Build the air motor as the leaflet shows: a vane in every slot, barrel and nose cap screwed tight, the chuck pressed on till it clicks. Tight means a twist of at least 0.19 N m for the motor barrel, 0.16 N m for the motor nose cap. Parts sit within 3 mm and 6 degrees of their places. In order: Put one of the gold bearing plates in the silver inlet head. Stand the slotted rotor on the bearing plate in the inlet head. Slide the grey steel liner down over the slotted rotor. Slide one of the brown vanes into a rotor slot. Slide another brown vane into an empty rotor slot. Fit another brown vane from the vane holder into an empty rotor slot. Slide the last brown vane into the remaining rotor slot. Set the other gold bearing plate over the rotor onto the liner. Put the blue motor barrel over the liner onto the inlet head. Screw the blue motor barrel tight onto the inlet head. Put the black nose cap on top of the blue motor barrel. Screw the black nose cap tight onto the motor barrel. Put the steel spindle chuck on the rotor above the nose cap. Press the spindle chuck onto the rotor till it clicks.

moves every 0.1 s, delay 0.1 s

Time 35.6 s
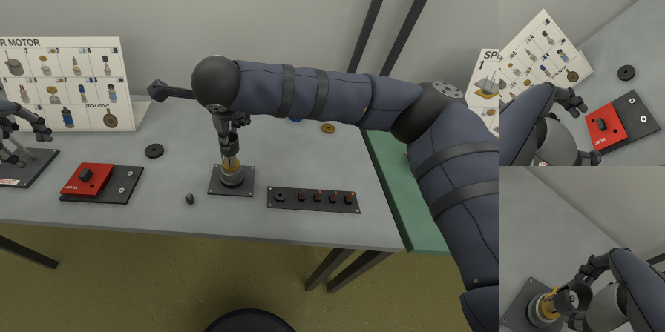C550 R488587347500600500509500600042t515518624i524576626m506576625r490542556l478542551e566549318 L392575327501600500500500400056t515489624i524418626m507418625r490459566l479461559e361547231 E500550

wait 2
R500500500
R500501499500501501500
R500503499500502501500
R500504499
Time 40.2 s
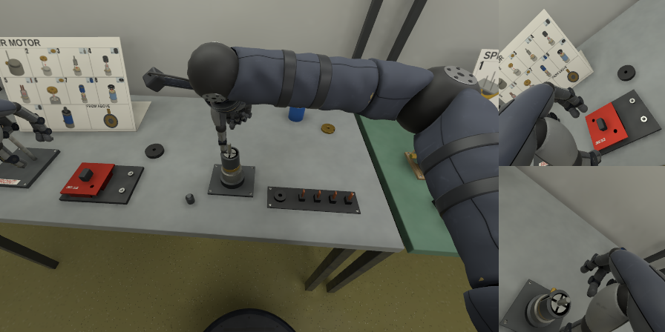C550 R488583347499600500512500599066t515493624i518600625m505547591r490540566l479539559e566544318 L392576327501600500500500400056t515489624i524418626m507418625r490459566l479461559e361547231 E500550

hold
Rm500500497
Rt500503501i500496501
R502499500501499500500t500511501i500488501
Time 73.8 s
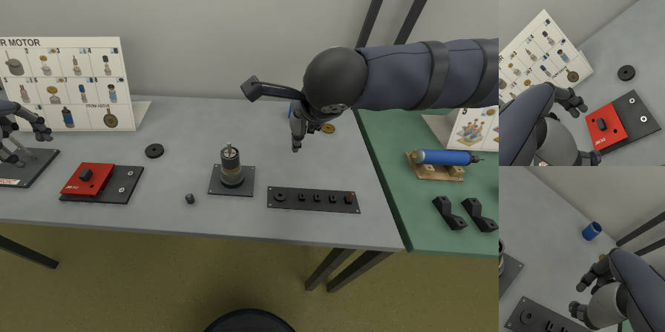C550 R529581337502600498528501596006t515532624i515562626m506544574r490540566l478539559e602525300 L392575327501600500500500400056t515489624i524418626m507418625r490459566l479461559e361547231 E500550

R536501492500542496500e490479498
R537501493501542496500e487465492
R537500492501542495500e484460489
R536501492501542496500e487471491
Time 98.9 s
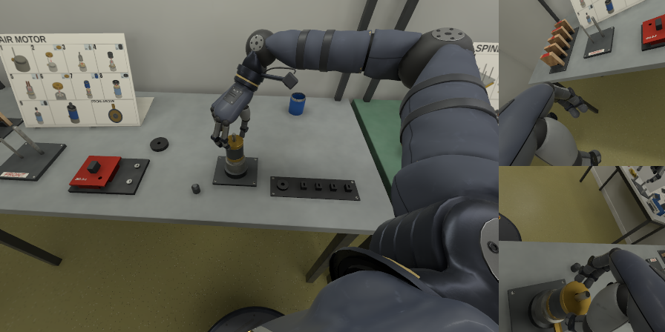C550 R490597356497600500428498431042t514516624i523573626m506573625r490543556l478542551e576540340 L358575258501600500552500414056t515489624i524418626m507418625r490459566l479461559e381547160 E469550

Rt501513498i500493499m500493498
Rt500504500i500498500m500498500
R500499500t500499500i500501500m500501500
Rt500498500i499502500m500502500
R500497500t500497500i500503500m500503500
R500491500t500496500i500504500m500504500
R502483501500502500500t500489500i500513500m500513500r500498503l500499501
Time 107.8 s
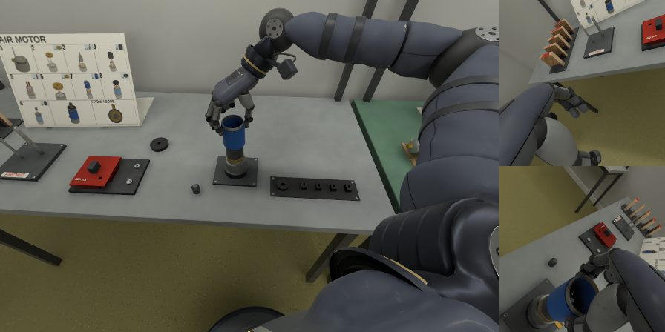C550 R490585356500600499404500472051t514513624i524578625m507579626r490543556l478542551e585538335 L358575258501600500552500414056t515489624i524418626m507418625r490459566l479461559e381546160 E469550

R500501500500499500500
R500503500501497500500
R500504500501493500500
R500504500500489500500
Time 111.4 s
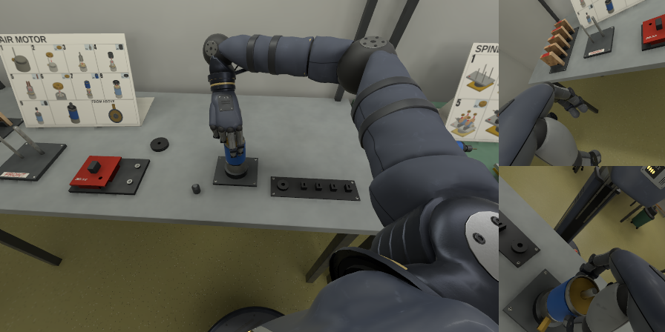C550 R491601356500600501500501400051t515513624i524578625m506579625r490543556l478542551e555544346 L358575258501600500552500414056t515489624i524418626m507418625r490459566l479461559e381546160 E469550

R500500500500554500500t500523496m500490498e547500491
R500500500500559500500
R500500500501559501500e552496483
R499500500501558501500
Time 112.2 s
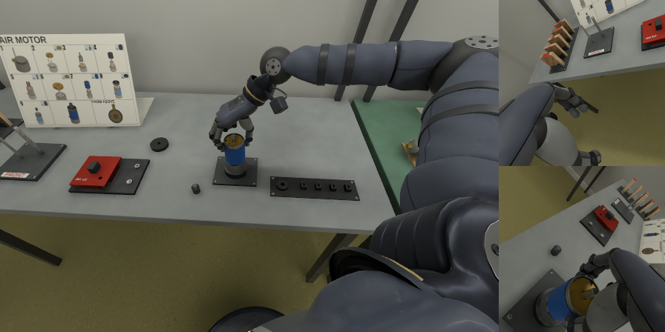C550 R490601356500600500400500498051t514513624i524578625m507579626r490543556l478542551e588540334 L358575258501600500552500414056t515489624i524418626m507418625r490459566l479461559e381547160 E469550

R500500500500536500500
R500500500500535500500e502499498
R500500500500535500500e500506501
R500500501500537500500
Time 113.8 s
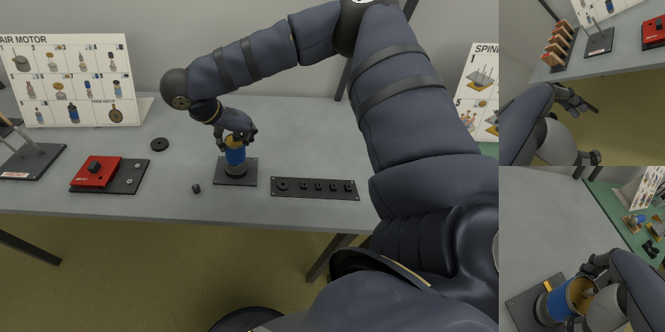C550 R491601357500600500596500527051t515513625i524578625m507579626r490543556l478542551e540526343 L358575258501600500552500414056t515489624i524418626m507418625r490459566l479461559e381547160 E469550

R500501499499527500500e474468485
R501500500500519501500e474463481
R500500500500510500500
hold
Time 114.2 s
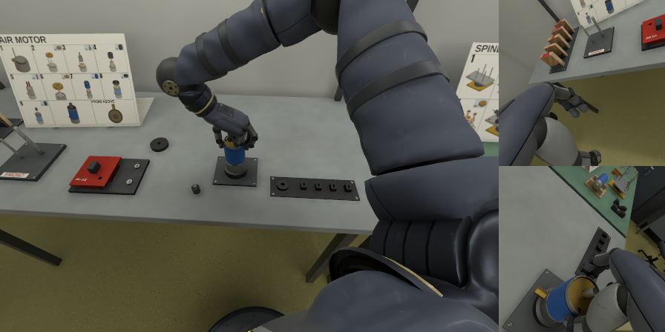C550 R491601357500600500600500498051t515513625i524578625m507579626r490543556l478542551e531515338 L358575258501600500552500414056t515489624i524418626m507418625r490459566l479461559e381547160 E469550

hold
hold
R500501500500498500500t501512499i499494499m500494499
R500501500500497500500t500501500i501500500m501500500
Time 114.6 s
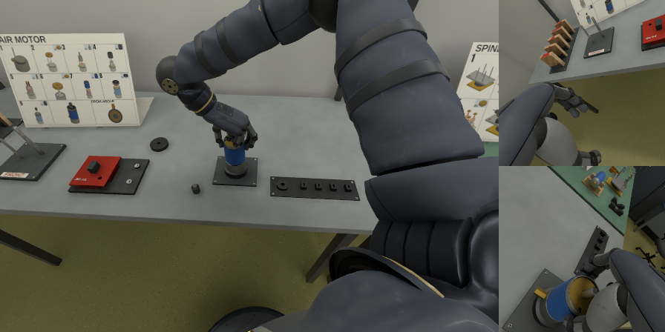C550 R490601356500600500600500499051t515513625i524578625m507579626r490543556l478542551e531515338 L358575258501600500552500414056t515489624i524418626m507418625r490459566l479461559e381547160 E469550

R501501500500496500500t500499500i500502500m500502500
R501501501500494500500t499497500i500503500m500503500
R500500501500483500500t499497500i500504500m500504500e502493497
R500500500500470500500t499495500i500506500m500507500r500499502l500499501
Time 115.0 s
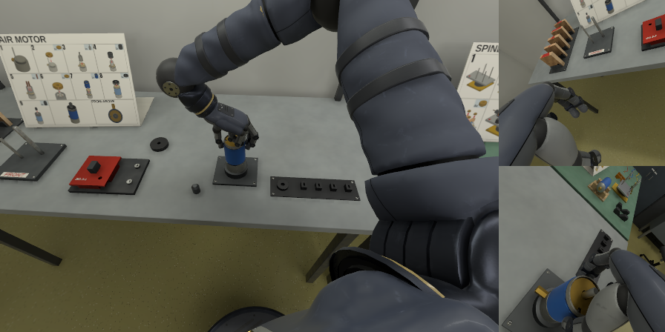C550 R490601356500600500599500512058t515510625i524582625m507582626r490543556l478542551e531514337 L358575258501600500552500414056t515489624i524418626m507418625r490459566l479461559e381546159 E469550

R500499499500457500500i500505500m500505499r500500504l501498505e524502505
R500500499500447501500t500498499r500499505l500499503e538512510
R500500501500443501500r500499503l501498505e545515510
R500500501500442500500t500501500m499500500r501497504l500500503e551519508
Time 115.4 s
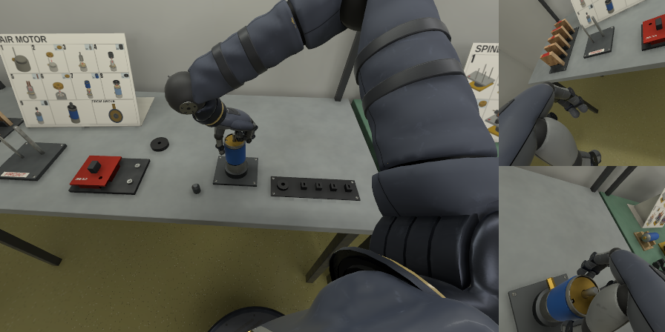C550 R490601357500600499565501576065t515506624i524586625m507587625r490542561l478540555e545517340 L358575258501600500552500414056t515489624i524418626m507418625r490459566l479461559e381547160 E469550

R499500500500442500500e556521504
R499500499500442501500r500499504l500500502
R499499499500442501500
R500500499501443501500l501499502
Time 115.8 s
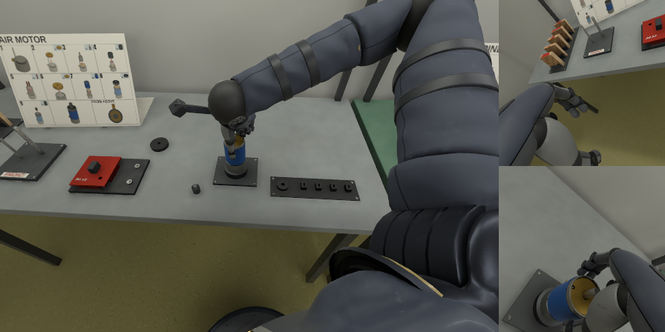C550 R490601356501600499484501599065t515507625i524586625m506587625r490540565l478540558e569525339 L358575258501600500552500414056t515489624i524418626m507418625r490459566l479461559e381546160 E469550

R501500499500448501500
R501500500500453501500r500500501
R500500501500458501500e526506488
R500500501499463501500
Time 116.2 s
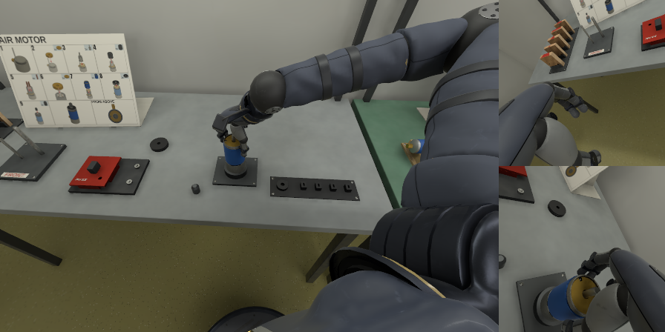C550 R490601356501600501423501564065t515507625i524586625m506587625r490540566l479539559e586530333 L358575258501600500552500414056t515489624i524418626m507418625r490459566l479461559e381547160 E469550

R500500501499466501500
R500500501500467501500e507517500
R500500501500466501500e506527503
R501500500500465500500
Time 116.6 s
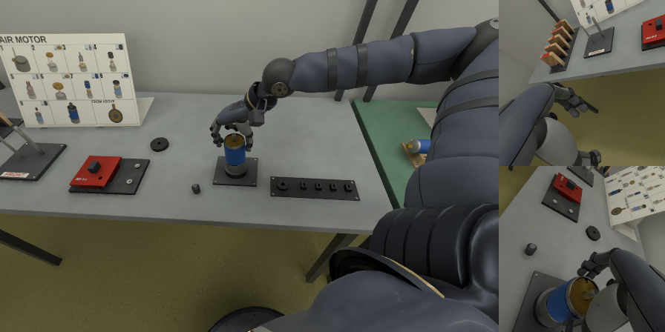C550 R490601356500600500402500519065t515507625i524586625m506587625r490540566l479539559e589537333 L358575258501600500552500414056t515489624i524418626m507418625r490459566l479461559e381547160 E469550

R501500500500464500500
R500500500500461500500
R500500500500455500500
R500500500500449500500
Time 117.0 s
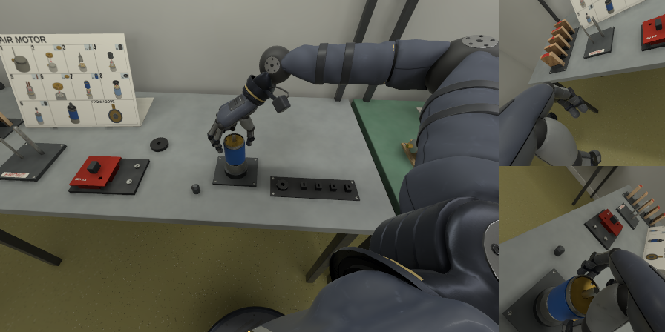C550 R490601356501600501408501461065t515507625i524586625m506587625r490540566l479539559e583542338 L358575258501600500552500414056t515489624i524418626m507418625r490459566l479461559e381547160 E469550

R500501500500445500500e458504518
R500501500500443500500
R500500500500441499500e448500514
R501500500500444499500
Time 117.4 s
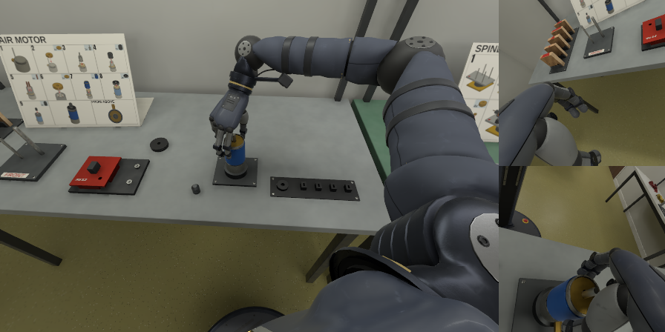C550 R490601356499600500467500406065t515507625i524586625m506587625r490540566l479539559e563543344 L358575258501600500552500414056t515489624i524418626m507418625r490459566l479461559e381546160 E469550

R500499500500453499500e459497506
R501500500500465499500
R501500501501481499500
hold
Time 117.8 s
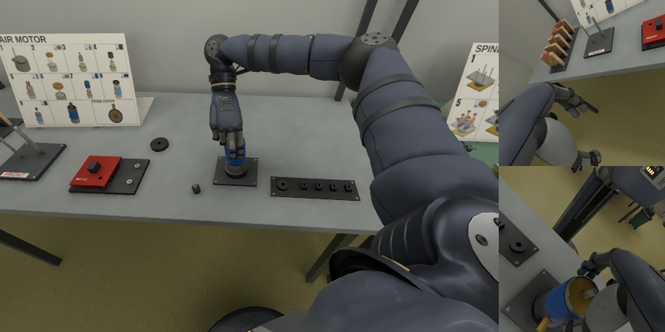C550 R490601356499600499519500402065t515507625i524586625m506587625r490540566l479539559e551543346 L358575258501600500552500414056t515489624i524418626m507418625r490459566l479461559e381547160 E469550

hold
hold
Rt500505500i500493500m500494500
Rt500506500m500492500
Rt500506500i500496500m500497500r500501499
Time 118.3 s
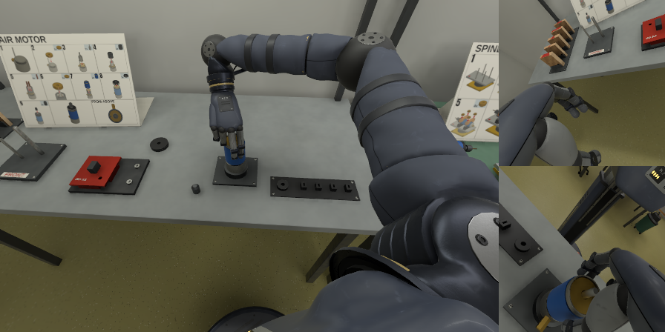C550 R490601356500600500519500402060t515509625i524583625m506584625r490540566l479539559e551543346 L358575258501600500552500414056t515489624i524418626m507418625r490459566l479461559e381546160 E469550

Rt500503500i500496500m500497500r500501500
Rt500499500i500499500m500495500
Rm500495500
Rt500503500i500498500m500499500
Rt501513499i499494500m500497499r500500498l500500499
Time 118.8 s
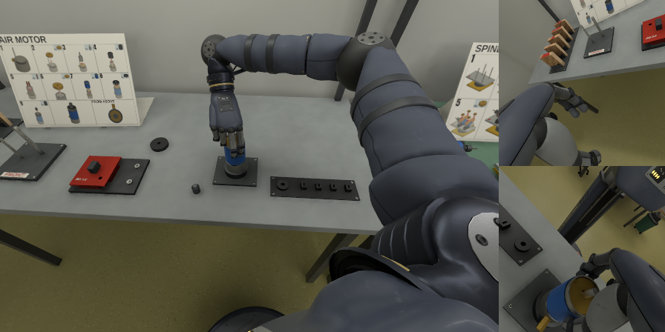C550 R490601356500600500519500402054t515511625i524580625m506580625r490541566l479539559e551543346 L358575258501600500552500414056t515489624i524418626m507418625r490459566l479461559e381547160 E469550

Rt501521497i499491499m500493498r500500497l500500497
Rt502523497i499489499m500491498
R500500499500504500500t502523496i499487498m500489497r500500497
R500500499500517500500m500488497r500500497l501501498
R501500499500533500500l501501498e525501498
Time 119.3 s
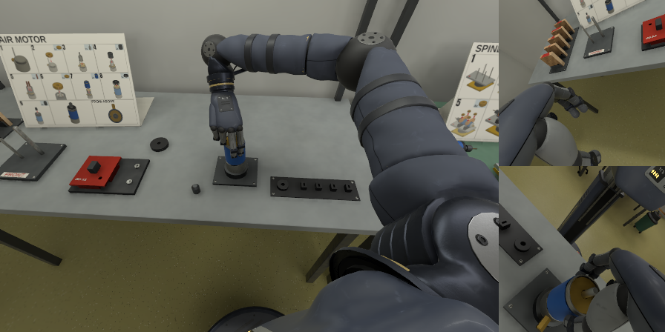C550 R490601356500600500514500401051t515513624i524579625m506579625r490541562l479539556e553543346 L358575258501600500552500414056t515489624i524418626m507418625r490459566l479461559e381546160 E469550

R501500499500547500500m500489498r500500497l501501498
R500500500500555500500l500500498e547497490
R500500500500559500500
R500500500500559500500r500501497l500500498
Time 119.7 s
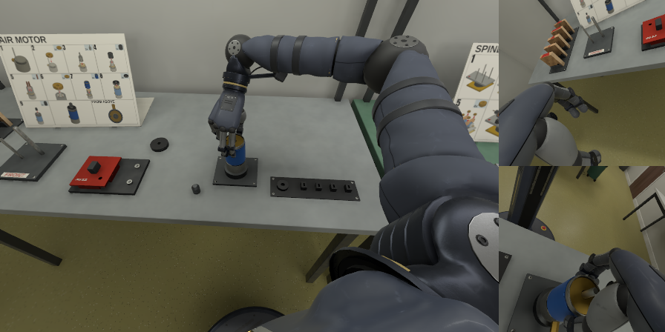C550 R490601356501600500446501416051t514513624i524579625m506579625r490540559l479540554e571543342 L358575258501600500552500414056t515489624i524418626m507418625r490459566l479461559e381547160 E469550

R500500500500557501500e545495481
R500500500501554501500e536486481
R500500500501546501500r499501499l500501499
R500500500500539501500
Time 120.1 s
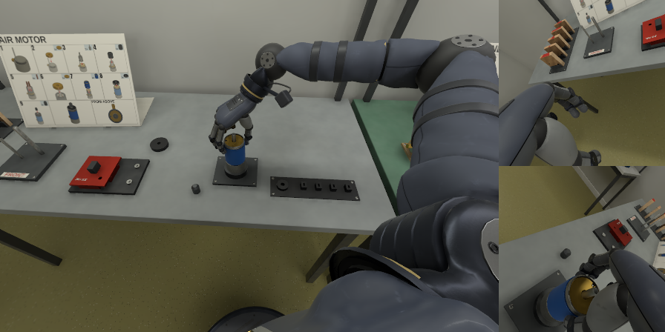C550 R490601356501600500402501482051t514513624i524579625m506579625r490541557l479540552e586539335 L358575258501600500552500414056t515489624i524418626m507418625r490459566l479461559e381547160 E469550

R500500500500535500500
R500500500500534500500t503523496r500501499
R500500500500535500500e502503499
R500500500500535500500e501513502
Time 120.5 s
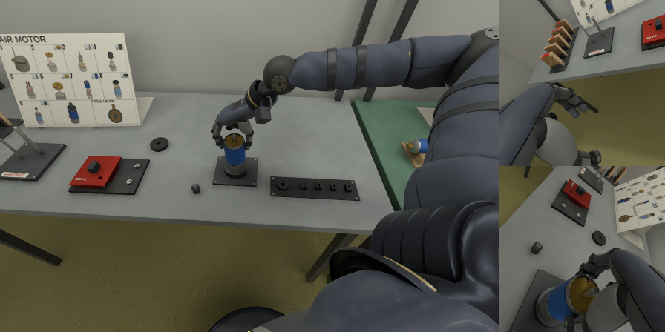C550 R490601356500600499406500534051t514513624i524579625m506579625r490542556l478541551e590537333 L358575258501600500552500414056t515489624i524418626m507418625r490459566l479461559e381546160 E469550

R500500500500537500500
R500500500500541500500
R500500500500544499500
R500500500500549499500
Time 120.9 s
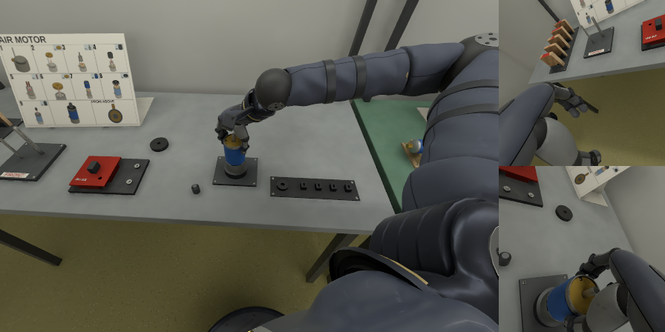C550 R490601356499600499439500579051t514513624i524579625m506579625r490543556l478541551e584539336 L358575258501600500552500414056t515489624i524418626m507418625r490459566l479461559e381547160 E469550

R500500501500555499500
R500500501500559499500e443492519
R500500501500560499500
R500501500500559499500e442490509
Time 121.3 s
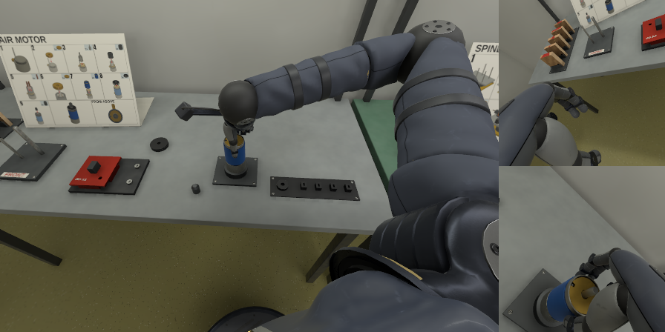C550 R490601357499600500515501599051t515513624i524578625m506578625r490543556l478541551e562537344 L358575258501600500552500414056t515489624i524418626m507418625r490459566l479461559e381547160 E469550

R500501500499559499500e446477502
R501500500499560499500t505524496e449470496
R501500500499560499500e456475493
R501500500499550499500
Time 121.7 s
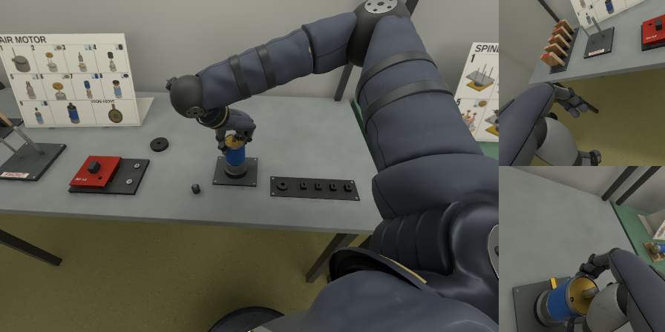C550 R490601357499600501586501552051t515513624i524578625m506578625r490543556l478541551e542527343 L358575258501600500552500414056t515489624i524418626m507418625r490459566l479461559e381547160 E469550

R500500500499534499500e482495497
R500501500499523499500e477473488
R501500500499519500500e471459480
R500500500499513500500e481472485
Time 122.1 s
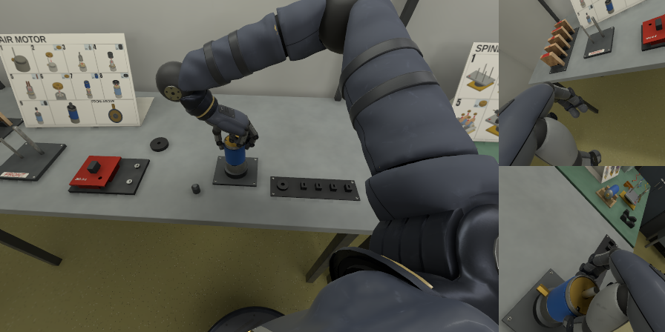C550 R490601356500600501600500506051t515512624i524578625m506578625r490543556l478541551e532517339 L358575258501600500552500414056t515489624i524418626m507418625r490459566l479461559e380547160 E469550

R500500501
hold
hold
R500500501500499500500t502519497i499491499m500492498
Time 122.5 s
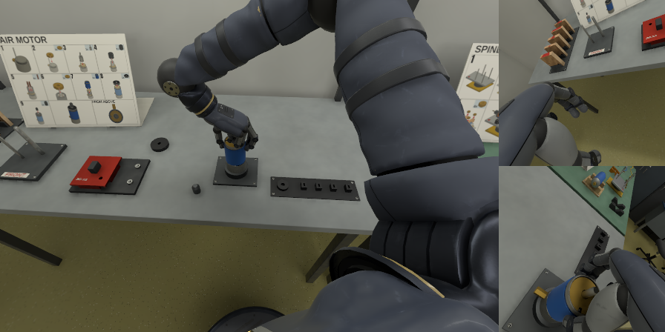C550 R490602356500600500600500498051t516513624i524578625m506578625r490543556l478541551e530515337 L358576258501600500552500414056t515489624i524418626m507418625r490459566l479461559e381546160 E469550

R500500501500497500500t501507500i500496500m500497500
R501500501500496500500t500499500i500501500m500501500
R501500501500494500500t500498500i500502500m500502500
R500500501500484500500t500497500i500503500m500503500
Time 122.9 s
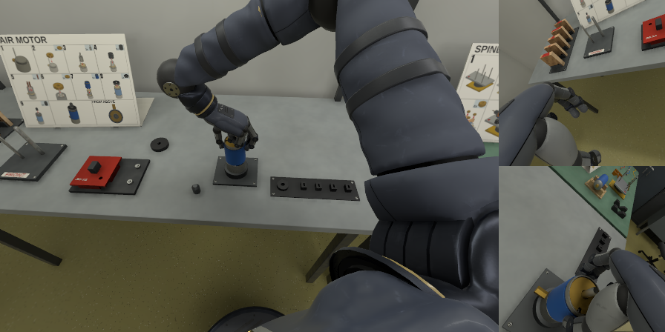C550 R491601357500600501600500503054t515510625i524579625m506579626r490543556l478541551e531515337 L358576258501600500552500414056t515489624i524418626m507418625r490459566l479461559e381546160 E469550

R500500500499470500500t500497500i500505500m500504500e511497500
R500500499499456500500t500495500i500506500m500506500r500498503l500499503e525505506
R500500499500447500500t500497500r500498506e537512510
R500500500500443501500t500499500r500498506l501497504e545516510
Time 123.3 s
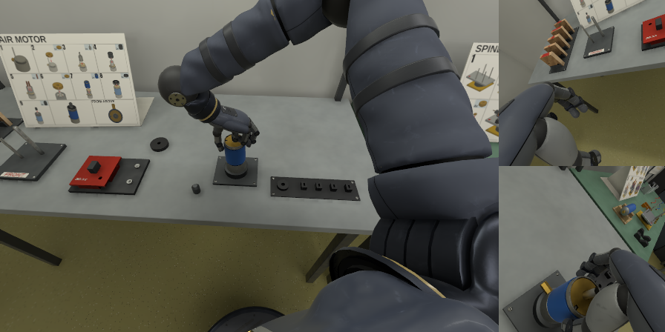C550 R491601357500600499586500551064t515506625i524585625m506585625r490541558l478541553e541516339 L358575258501600500552500414056t515489624i524418626m507418625r490459566l479461559e381546160 E469550

R499500500500442501500r500500503l501499504e550515506
R499500500500442501500r500500502l501499504e556519502
R499500499500442501500r500500502
R500500499500442501500r500500502
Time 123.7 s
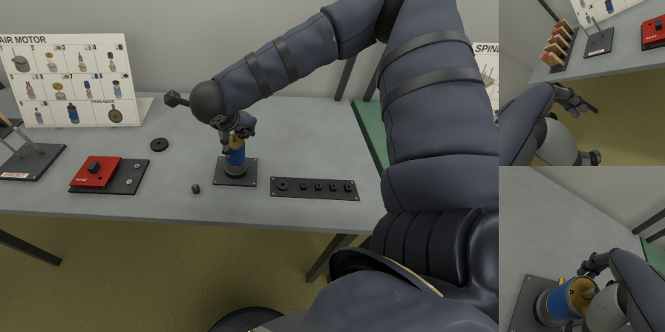C550 R490601356500600499517501599065t515506624i524586625m506586625r490540563l479539558e564523340 L358575258501600500552500414056t515489624i524418626m507418625r490459566l479461559e381547160 E469550

R500500499501443501500r500500502l500500502
R501500500501448501500r500500502e547515485
R501500500500453500500
R500500500499458500500
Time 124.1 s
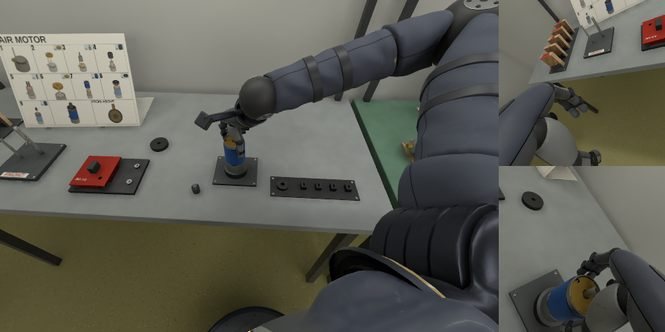C550 R490601356501600500440500580065t515506624i524586625m506586625r490540565l479539560e583529334 L358575258501600500552500414056t515489624i524418626m507418625r490459566l479461559e381546160 E469550

R500501500499463501500
R500500501499467501500
R500500501500468501500e507513499
R500499501500467501500e506523502
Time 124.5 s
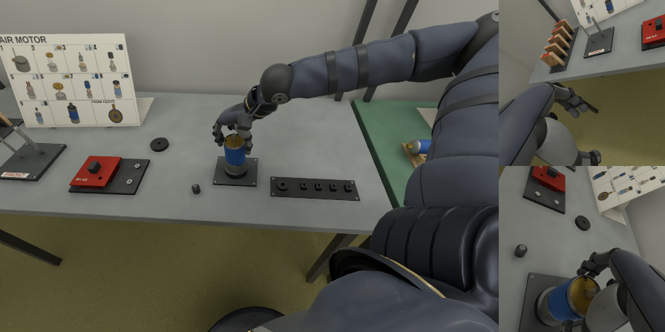C550 R490601356501600500407501538065t515506624i524586625m506586625r490540566l479539560e588533333 L358575258501600500552500414056t515489624i524418626m507418625r490459566l479461559e381547160 E469550

R501500501500465501500
R501500501500464500500
R500500500500461500500
R500500499500456500500
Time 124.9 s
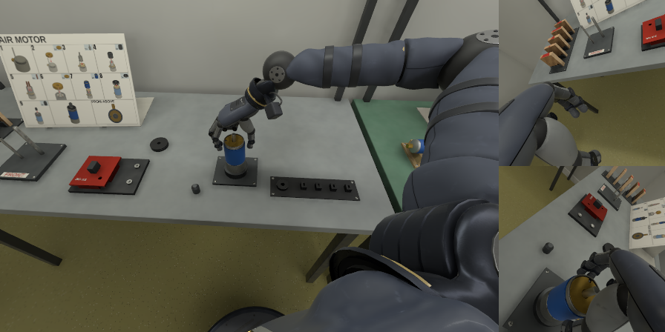C550 R490601356501600500401501487065t515506624i524586625m506586625r490540566l479539560e585540336 L358575258501600500552500414056t515489624i524418626m507418625r490459566l479461559e381546160 E469550

R500501499500450500500
R500501500500446500500e459505518
R500500500499443500500
R500500500500441500500e448501515
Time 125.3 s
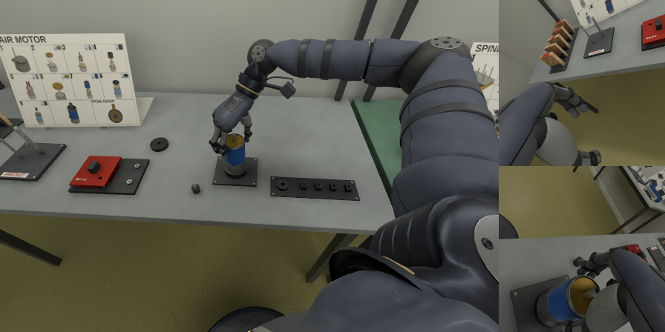C550 R490601356500600500436500423065t515506624i524586625m506586625r490540566l479539560e569543343 L358575258501600500552500414056t515489624i524418626m507418625r490459566l479461559e381546160 E469550

R500500500500443499500
R500500501501452499500e456496507
R501500501501464499500
R501500501501480499500
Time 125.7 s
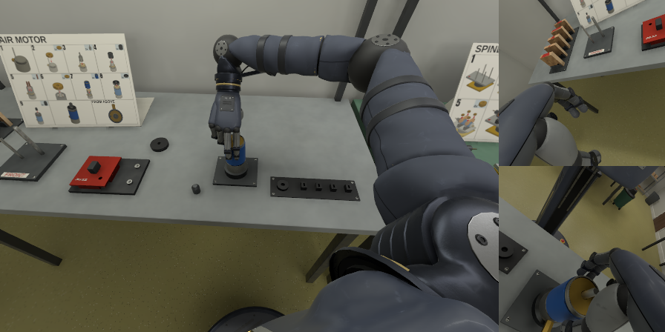C550 R490601356499600500508500400065t515506624i524586625m506586625r490540566l479539560e553543346 L358576258501600500552500414056t515489624i524418626m507418625r490459566l479461559e381546160 E469550

R501500500
hold
hold
Rt500505500i500495500m500495500
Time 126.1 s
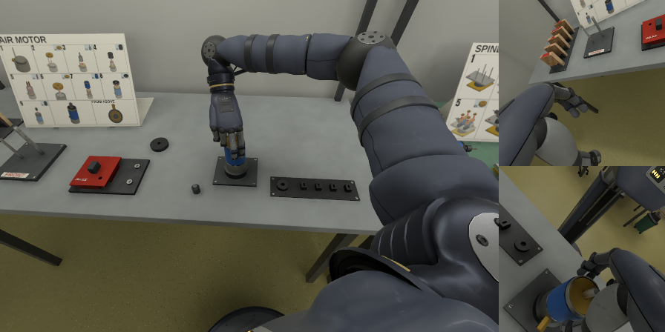C550 R490601356500600500519500402065t515506624i524586625m506586625r490540566l479539560e551543346 L358575258501600500552500414056t515489624i524418626m507418625r490459566l479461559e381546160 E469550

Rt500512500i500489500m500489500
Rt500502500i499499500m500499500
Rt500509499i499496500m500496499r500500499l500500498
Rt501517498i499494499m500494498r500500497l501500497
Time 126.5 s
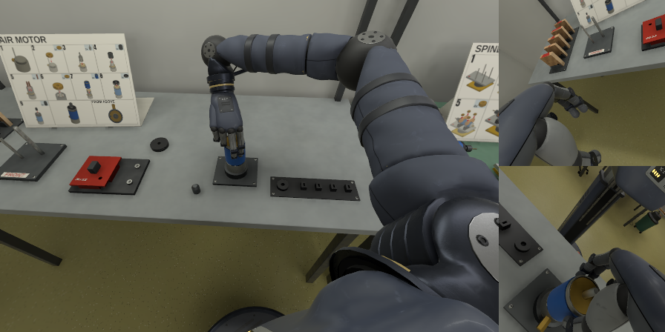C550 R491601356500600500519500402055t515511625i523581625m506582625r490540566l479539560e551543346 L358575258501600500552500414056t515489624i524418626m507418625r490459566l479461559e381546160 E469550

Rt501522497i499490499m500490498
R500500499500503500500r500500497l501501497
R500500499500516500500t501522496i499489499m500488498r500500497
R500500499500531500500l501500498
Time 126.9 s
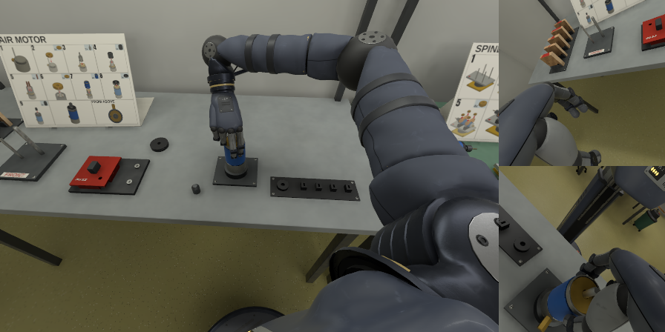C550 R491601356500600501509501400051t516514624i523579625m506580625r490540562l479540556e553543346 L358576258501600500552500414056t515489624i524418626m507418625r490459566l479461559e381546160 E469550

R500500499500545500500t501523496r500500497l500500498e536500495
R500500499500554500500l500500498
R500500500500558501500e552498486
R500500500500558501500r500501497l500501498
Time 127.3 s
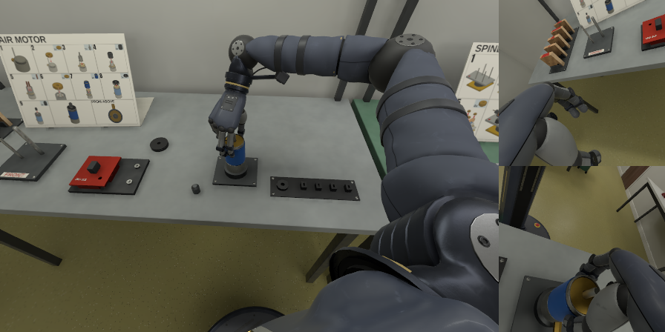C550 R490601356501600500439501421051t515513624i524578625m506579625r490540559l479540553e571543342 L358575258501600500552500414056t515489624i524418626m507418625r490459566l479461559e381546160 E469550

R500500500500555501500e543494482
R500501501500551500500
R499500501501545500500e526488485
R499500501501539501500r499501499l500501499
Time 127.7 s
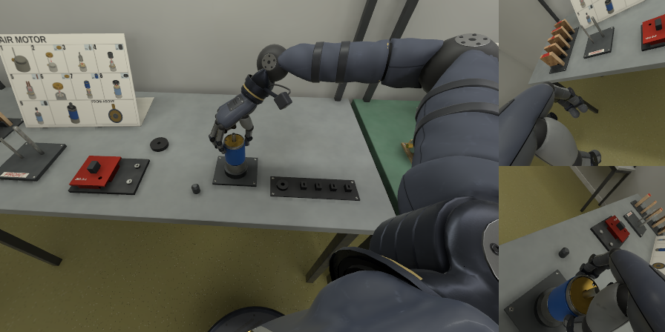C550 R490601356501600500401501485051t515513624i524578625m506579625r490541557l479541552e586539336 L358575258501600500552500414056t515489624i524418626m507418625r490459566l479461559e381547160 E469550

R500500501500536501500e511487491
R500500501500535500500
R500501500500534499500e503501498
R500501500500534500500e502513501
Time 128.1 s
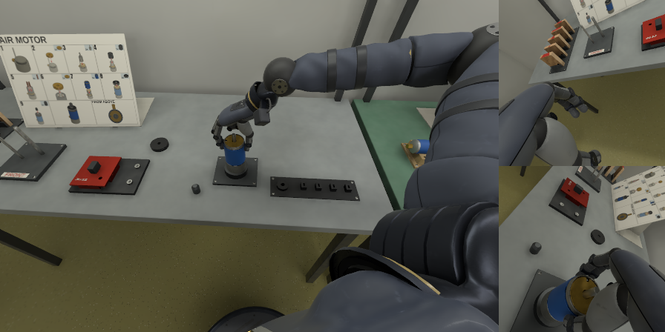C550 R490601356500600500406500535051t515514624i524578625m506580625r490542556l478542551e589536333 L358575258501600500552500414056t515489624i524418626m507418625r490459566l479461559e381547160 E469550

R500500501500535500500e498513504
R500500502500539500500
R500501502500543500500
R500501501500547500500
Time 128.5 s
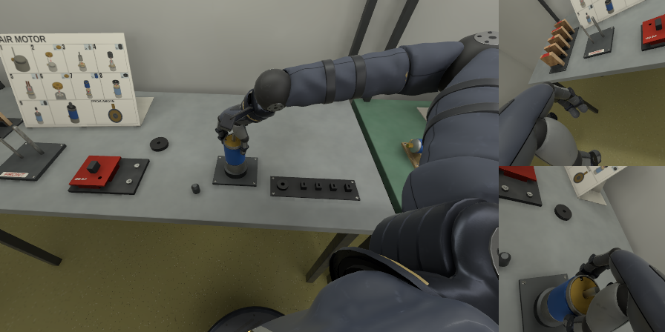C550 R490601356500600500440500580051t515514624i524579625m506580625r490542556l478542551e585539336 L358575258501600500552500414056t515489624i524418626m507418625r490459566l479461559e381547160 E469550

R500501501500553499500
R501501502500557499500e444489519
R501500502500559500500
R501500501500560500500e445497512
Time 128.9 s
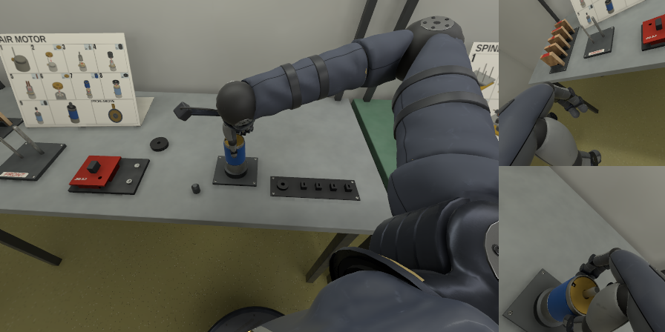C550 R490601357499600500517500598051t516513624i524578625m506579625r490542556l478542551e565536343 L358575258501600500552500414056t515489624i524418626m507418625r490459566l479461559e381547160 E469550

R501501501499560499500e446488506
R502501501499559499500e450475499
R502501500499559499500e455471494
R502500500499555499500e465479493
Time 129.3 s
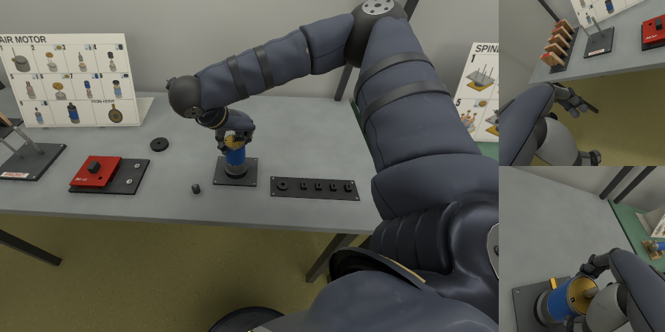C550 R490602357500600501587500550051t515513624i524578625m506579625r490542556l478542551e544528344 L358576258501600500552500414056t515489624i524418626m507418625r490459566l479461559e381546160 E469550

R501500500499540500500
R501501499499524500500e487492496
R501501499499518500500e479470487
R501500499500516500500e474462481
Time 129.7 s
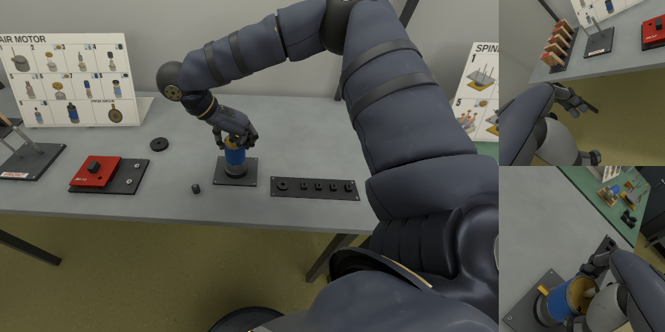C550 R490602356500600500600500507051t516513624i524578625m506579625r490542556l478542551e534521340 L358575258501600500552500414056t515489624i524418626m507418625r490459566l479461559e381546159 E469550

R501500500501510500500
Re495493495
hold
hold
